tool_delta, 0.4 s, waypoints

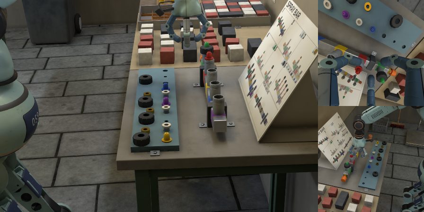R 65 495 1533, 1 100 1, 6 -1 100, 47, tips 0 -32 132, 27 16 132, -28 16 132. Base. Camera 647, -2 41 91, 100 4 0

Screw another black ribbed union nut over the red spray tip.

R587518514501501479501t500500500i501500500m499501500 B500500500
